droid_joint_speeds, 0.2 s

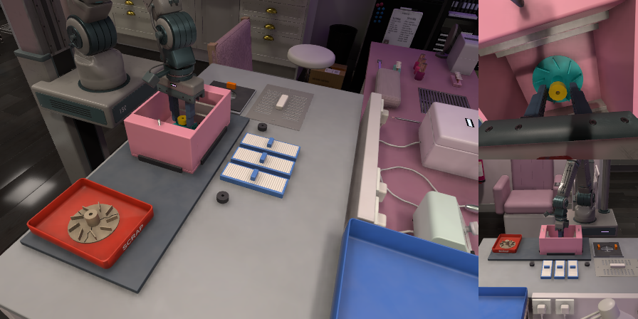R joints 15 19 -9 120 4 42 -106, 444 -158 938, -1 0 -100, -98 18 1, 36. Torso joints 498. Base. Camera 803 -760 1399, -24 72 -65, 94 35 5

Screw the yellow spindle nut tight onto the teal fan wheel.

[0.39, -0.01, 0.44, 0.00, -0.18, -0.01, -1.82, 0.67, 0.000, 0.000, 0.000, 0.00]
